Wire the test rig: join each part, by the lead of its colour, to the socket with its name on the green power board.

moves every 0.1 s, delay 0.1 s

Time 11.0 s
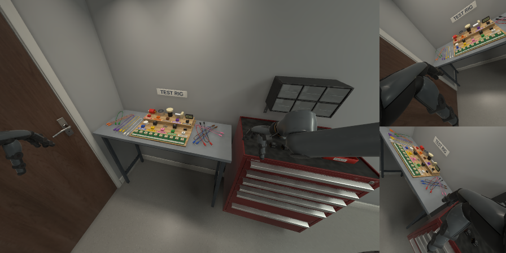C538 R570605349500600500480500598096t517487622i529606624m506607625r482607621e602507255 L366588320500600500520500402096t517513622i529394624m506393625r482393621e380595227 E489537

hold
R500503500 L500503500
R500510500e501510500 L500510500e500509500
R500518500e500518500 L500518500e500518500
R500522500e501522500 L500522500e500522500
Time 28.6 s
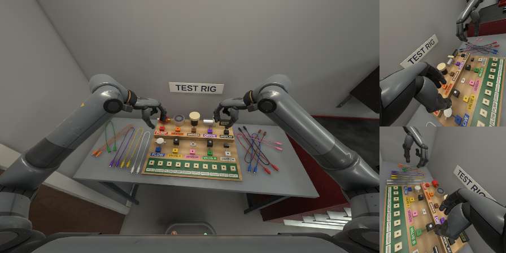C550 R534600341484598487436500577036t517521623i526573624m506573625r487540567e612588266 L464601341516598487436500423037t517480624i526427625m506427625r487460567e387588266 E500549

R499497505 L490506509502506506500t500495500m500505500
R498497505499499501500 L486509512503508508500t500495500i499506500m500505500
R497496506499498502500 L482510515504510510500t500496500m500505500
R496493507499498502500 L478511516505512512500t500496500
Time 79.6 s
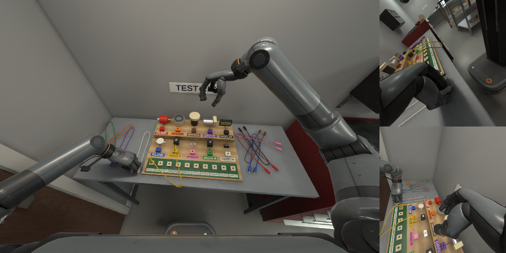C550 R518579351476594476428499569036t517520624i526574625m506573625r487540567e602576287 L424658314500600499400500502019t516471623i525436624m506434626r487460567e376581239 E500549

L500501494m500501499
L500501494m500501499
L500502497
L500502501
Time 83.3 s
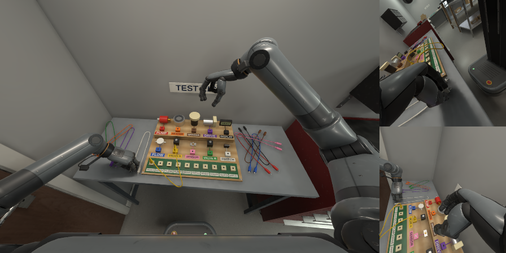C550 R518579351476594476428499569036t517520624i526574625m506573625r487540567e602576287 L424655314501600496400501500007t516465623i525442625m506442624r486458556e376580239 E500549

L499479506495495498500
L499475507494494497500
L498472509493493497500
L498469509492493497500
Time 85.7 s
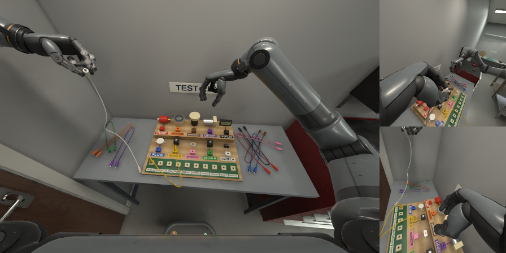C550 R518579351476594476428499569036t517520624i526574625m506573625r487540567e602576287 L422541340563562453435510425007t516465623i525442625m506442624r486458556e377552265 E500549

L506448502496490497500e503481504
L508448501496490498500e504480503
L510449500497490499500e505481505
L514450498498490499500e505482506
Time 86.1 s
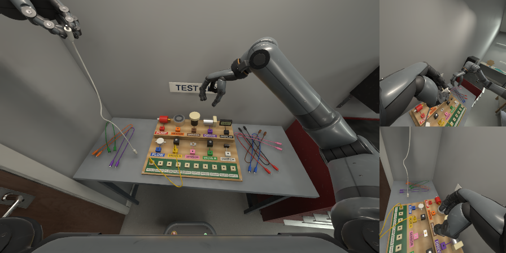C550 R518579351476594476428500569036t517520624i526574625m506573625r487540567e602576288 L425518342572556459447507416007t516465623i525442625m506442624r486458556e379544268 E500549

L517452497498490499500e505481504
L520455497498490499500e506482505
L523457496498490499500e506482504
L526459495498490499500
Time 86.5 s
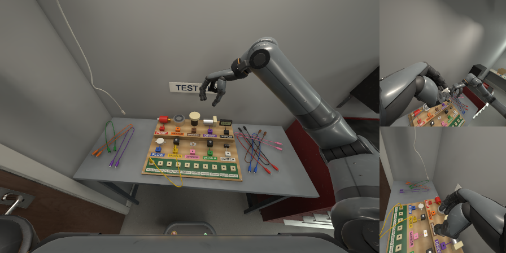C550 R518579351476594476428500569036t517520624i526574625m506573625r487540567e602576288 L432497341578554468460504409007t516465623i525442625m506442624r486458556e381536270 E500549

L529461495499490499500
L532464494499490498500
L535467494499490498500
L538470494499490498500
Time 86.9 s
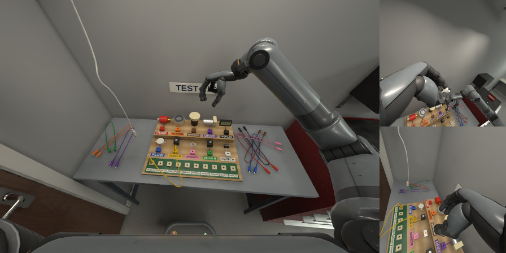C550 R518579351476594476428500569036t517520624i526574625m506573625r487540567e602576287 L442482340582553478472502404007t516465623i525442625m506442624r486458556e385529273 E500549

L541472494499490497500
L543476495499490496500
L543479495499491496500
L542482495499492496500e512485505
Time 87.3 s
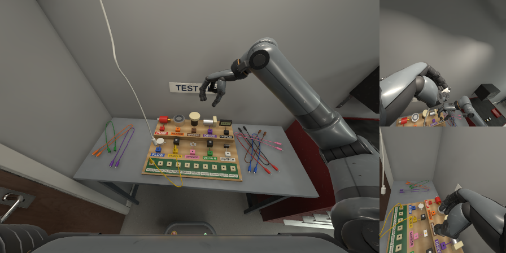C550 R518579351476594476428500569036t517520624i526574625m506573625r487540567e602576287 L462468338587549491489501401007t516465623i525442625m506442624r486458556e390522277 E500549

L541484496500493495500
L538487496500493495500
L535490497500494496500
L531491498500495496500
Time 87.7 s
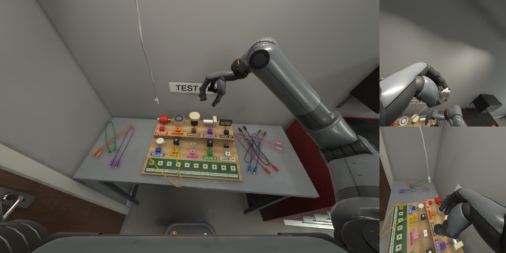C550 R518579351476594476428500569036t517520624i526574625m506573625r487540567e602576288 L480460336590543500500500400007t516465623i525442625m506442624r486458556e396516280 E500549

L528493498500496496500
L525494498500496496500
L522495498500497497500
L519496498500498497500
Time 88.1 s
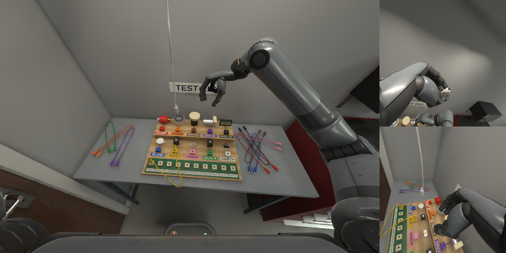C550 R518579351476594476428500569036t517520624i526574625m506573625r487540567e602576287 L491457336592539505506500400007t516465623i525442625m506442624r486458556e401512283 E500549

L516497498500498497500
L512498499500498498500
L508498499500499498500
L505499499
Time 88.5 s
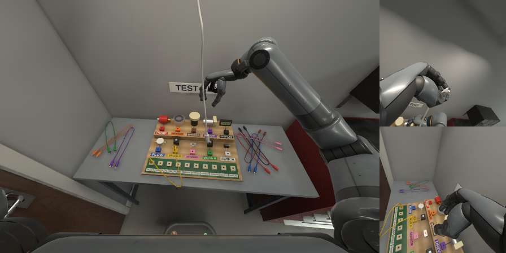C550 R518579351476594476428499569036t517520624i526574625m506573625r487540567e602576287 L500455335593535509510499400007t516465623i525442625m506442624r486458556e404511285 E500549

hold
hold
hold
hold
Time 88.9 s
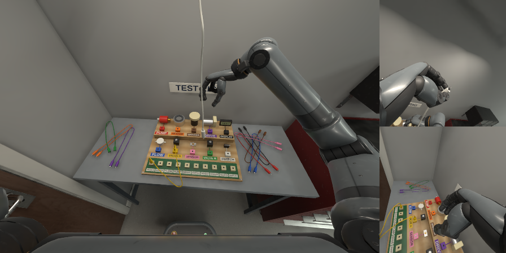C550 R518579351476594476428499569036t517520624i526574625m506573625r487540567e602576287 L501455335594534509510499401007t516465623i525442625m506442624r486458556e405510285 E500549

Lt502488496i499507497m500507496r500499500
hold
hold
R497500490499499498500
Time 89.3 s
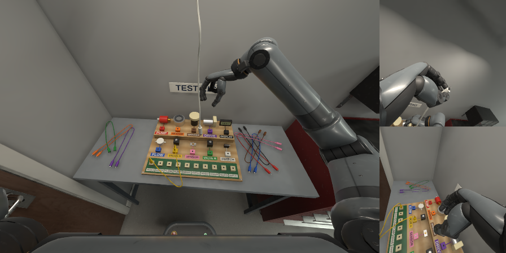C550 R518579351476594476428499569036t517520624i526574625m506573625r487540567e602576287 L501455335594534509510499401007t517466623i524442624m506443624r486457556e405511285 E500549

R494500480497498496500
R491500471495497494500
R490499466493496493500
R491499469494497494500
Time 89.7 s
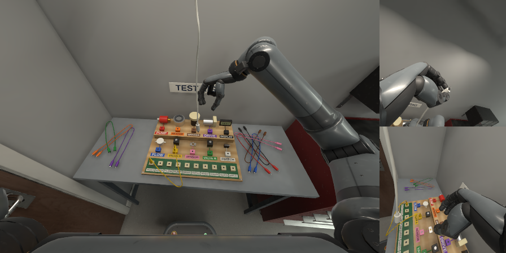C550 R516579343482594471426506567036t517520624i526574625m506573625r487540567e602575287 L501455335594534509510499401007t517466623i524442624m506443624r486457556e405511285 E500549

R493500476495498495500
R496500487497498497500
R499500496
hold
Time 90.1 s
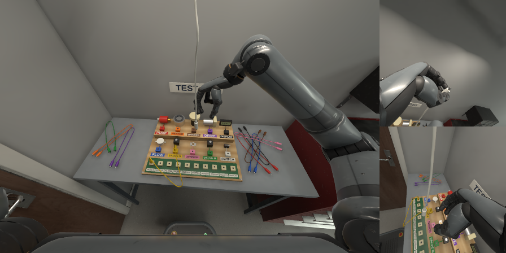C550 R514579333490593464425517564036t517520624i526574625m506573625r487540567e602574288 L501455335594534509510499401007t517466623i524442624m506443624r486457556e405511285 E500549

hold
hold
hold
hold
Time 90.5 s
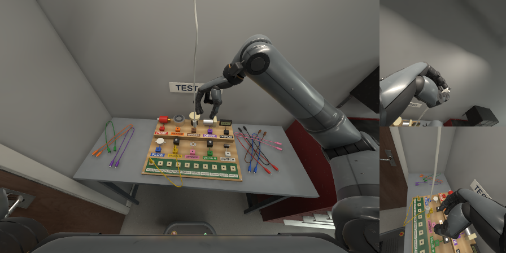C550 R513579333490593464425517564036t517520624i526574625m506573625r487540567e602573288 L501455335594534509510499401007t517466623i524442624m506443624r486457556e405510285 E500549

Lt501486496m500506498
hold
hold
hold
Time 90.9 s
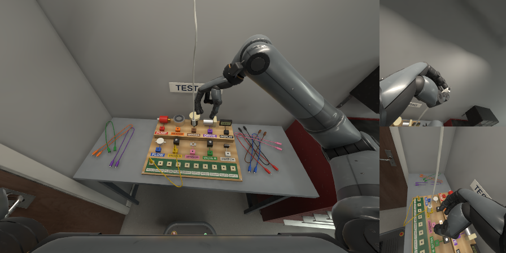C550 R513579333490593464425517564036t517520624i526574625m506573625r487540567e602574288 L501455335594534509510499401007t517466624i524442624m506443624r486457556e405511285 E500549

R492502502501501501500
R484505505502502503500
R481506507503502503500
R482505506503502503500
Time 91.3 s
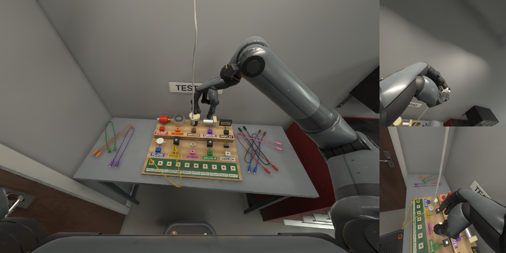C550 R510580334488593466425514565036t517520624i526574625m506573625r487540567e600575290 L501455335594534509510499401007t516466624i524442624m506442624r486457556e405511285 E500549

R489503503
hold
hold
hold
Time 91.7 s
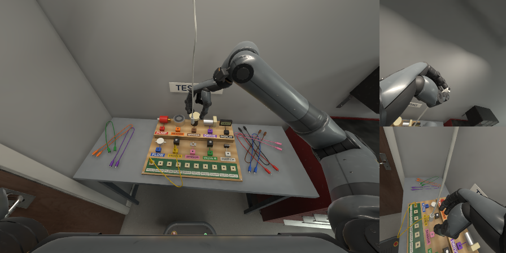C550 R505582336485594468426511566036t517520624i526574625m506573625r487540567e598576291 L501455335594534509510499401007t516466624i524442624m506442624r486457556e405510285 E500549

hold
hold
hold
hold
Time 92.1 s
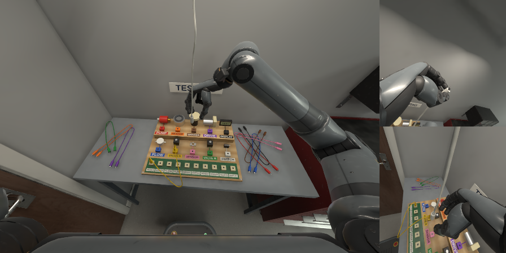C550 R505582336485594468426510566036t517520624i526574625m506573625r487540567e598576291 L501455335594534509510499401007t516466624i524442624m506442624r486457556e405511285 E500549

hold
hold
hold
hold
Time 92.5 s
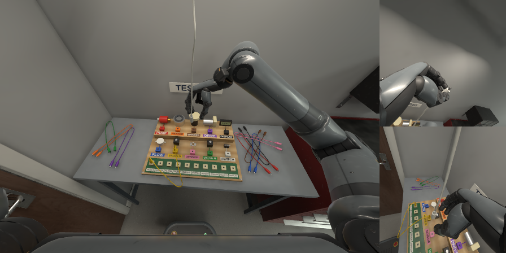C550 R505582336485594468426510566036t517520624i526574625m506573625r487540567e598576291 L501455335594534509510499401007t516466624i524442624m506442624r486457556e405511285 E500549

R492501497502501503500t500505500i500498500m500497500
R486503494505502505500t500507500i500495500m500495500
R488502493t500507500m500495500
R493500494t500506500i500495500m500495500
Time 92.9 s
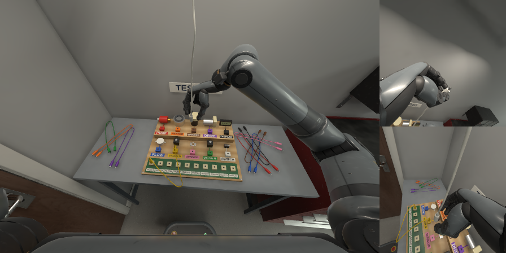C550 R502582335481594472427505568031t517524624i526572625m506571625r487540567e598578290 L501455335594534509510499401007t516466624i524442624m506442624r486457556e405511285 E500549

R496500497t500504500i500495500m500495500
R498500500t500505500i500495500m500495500
R499500502t500505500i500495500m500495500
R499500502t500505500i500495500m500495500
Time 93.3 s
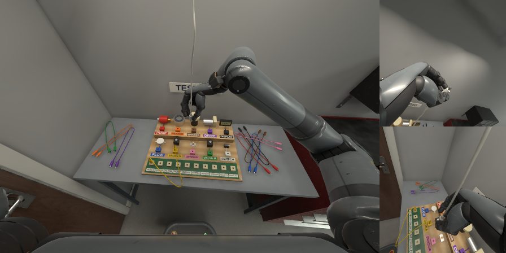C550 R500582333480594473427504568018t517530624i525565625m506565625r487540567e598578290 L501455335594534509510499401007t516466624i524442624m506442624r486457556e405511285 E500549

Rt500505500i500495500m500495500
Rt500505500i499495500m500494500
R500500500t500505500i499494500m500494500
Rt500500499i499494499m500500499
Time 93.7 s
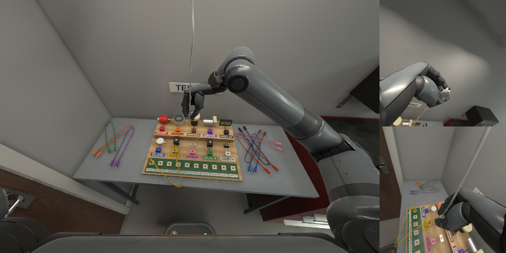C550 R500583334480594473427504568007t517536624i525560625m506559625r487540567e597578290 L501455335594534509510499401007t516466624i524442624m506442624r486457556e405511285 E500549

Rt500506498i500498499m500497498
Rt501513495i500497498m500495497r500500498
Rt502517494i500496498m500493497r500500497
Rt501513496m500494498
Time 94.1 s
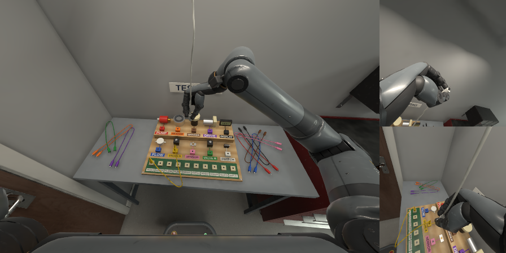C550 R500583334480594473427504568005t517536624i524558625m506558625r487540566e597578290 L501455335594534509510499401007t516466624i524442624m506442624r486457556e405510285 E500549

R500499500i500494498r500500497
R503497501501500501500m500493497r500500497 L498502499501501502500e497499496
R506493502 L495506498502502504500
R510488503502499501500t502512496r500500497 L490511496503504506500
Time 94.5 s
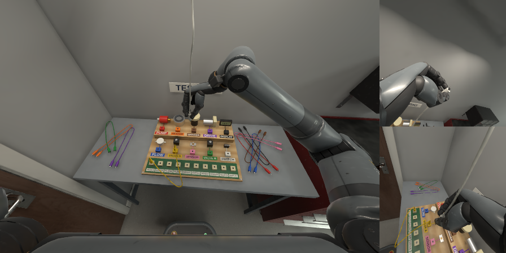C550 R500582334480594473427503568004t517538623i525558625m506558625r487540562e598578290 L501455335593535509509500400007t516466624i524442624m506442624r486457556e405510284 E500549

R515482505504498501500t502513496i499493498 L485517494504507508500
R519477506505498502500r500501497 L481522493505509511500
R522472507506498502500 L478526492506511513500
R523471506507498502500m500492496r500501498 L478527491506512514500
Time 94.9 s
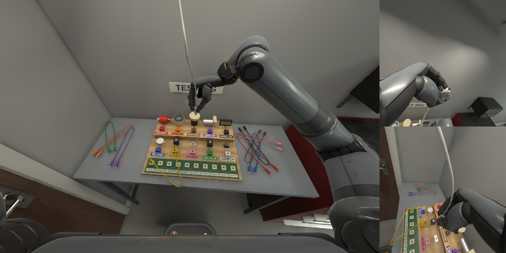C550 R506574336478595478425498566004t517538624i525558625m506558625r487541559e601576288 L495463332589546503500507400007t516466624i524442624m506442624r486457556e399514282 E500549

R523471505508498502500t501514495r500501498 L479527491506512514500
R523471504508498503500 L480528492506512513500
R522471504509499503500 L481529492506513513500
R521471504509500503500i499492497r500501500 L482529492506514513500
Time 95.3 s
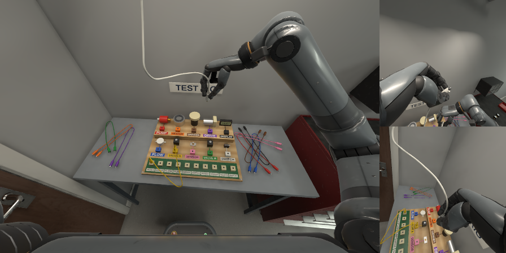C550 R516562339475596488424488563004t517538624i524558625m506558625r487542557e605572286 L485476328578563493480514403007t516466624i524442624m506442624r486457556e392521279 E500549

R519470503510499503500t502515495 L483528493506514512500
R518470503511500502500 L485530494505514512500e491510493
R516470503510500503500 L486530494505514511500
R514469503510500503500 L488531493506515511500
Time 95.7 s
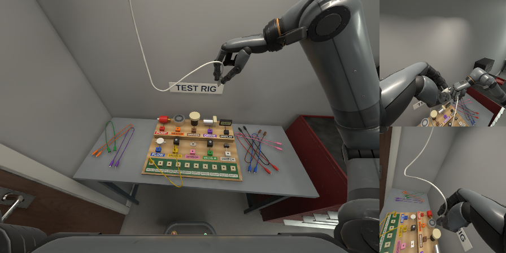C550 R524550341471596501424476560003t517538624i524558625m506558625r486543556e608570283 L478487325565575486460517410007t516466624i524442624m506442624r486457556e388526276 E500549

R513469503511500503500 L490531494506515510500
R511468503512500503500 L493533495506516509500
R508468503512500503500 L495533496507516509500
R505467503512500504500 L497534496507516509500
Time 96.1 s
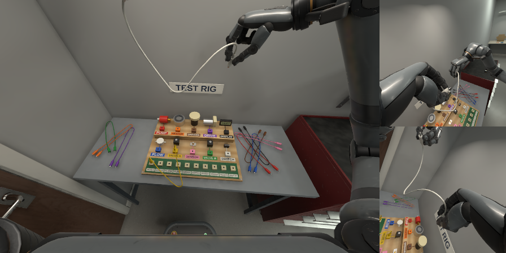C550 R530535343466592519426462555003t517538624i524558625m506558625r486543557e609568283 L472503322547586480436517425007t516466624i524442624m506442624r486457556e385532275 E500549

R503467502512500504500 L499535496507516508500
R500466502512499504500 L502536497507516507500
R497465502512499504500 L505537497507516506500
R494466502513500503500 L509537498507516505500e500513504
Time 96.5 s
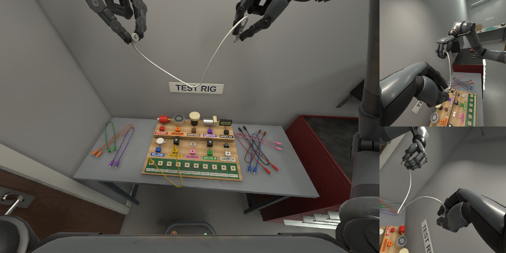C550 R531520345461585535428448546003t517538624i524558625m506558625r486543557e608565285 L471519321531593481418516445007t516466624i524442624m506442624r486457556e384538276 E500549

R491466502513500503500 L511537499507517505500
R488465501513499504500 L514537500507517505500
R486465501513499504500 L517537502507517505500
R484467501512499504500 L519536503507517504500
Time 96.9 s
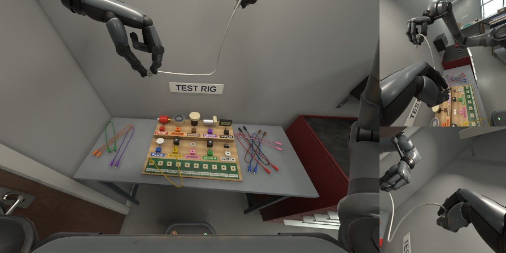C550 R528506346457576549430438536003t517538624i524558625m506558625r486543557e605560289 L475534320521597484407514466007t516466624i524442624m506442624r486457556e385545279 E500549

R482467500512499504500 L521536503507517504500
R479467500513499504500 L522535503506517504500
R478467499513499503500 L523534504506517504500
R478467499512499503500 L524534505506518504500
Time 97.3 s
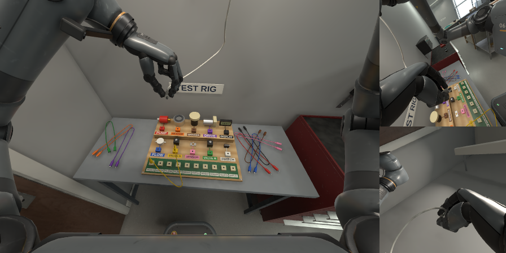C550 R519489347452562562434428520003t517538624i524558625m506558625r486543557e600554294 L484552322510599491401509496007t516466624i524442624m506442624r486457556e391552287 E500549

R478468499512499504500 L525534505505518504500e522510519
R480472499511499503500 L523530505504515503500
R483477499509499503500 L519525504504513503500
R487483499507499502500 L514518502503510502500
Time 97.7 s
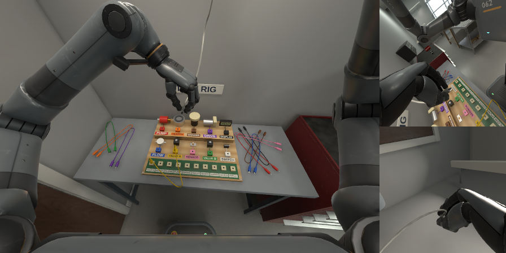C550 R510475346449548571436423506003t517538624i524558625m506558625r486543557e593548299 L495567325502600496402503522007t516466624i524442624m506442624r486457556e401558296 E500549

R491489499505500501500 L509511501502506501500
R496494499 L504506501501503500500
R499498499501500501500
hold
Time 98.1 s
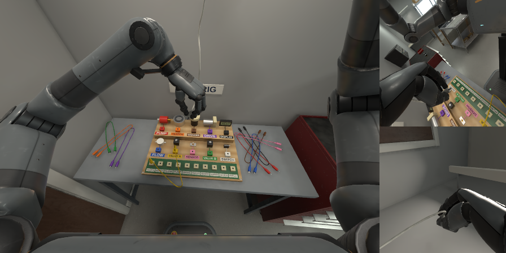C550 R506470346448542574438422500004t517538624i524558625m506558625r486543557e590546301 L499573326500600499405500533007t516466624i524442624m506442624r486457556e405560299 E500549

L500499499
hold
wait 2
L500500500t501493498i500503499m500504498
Lt501500500i500501500m500501500
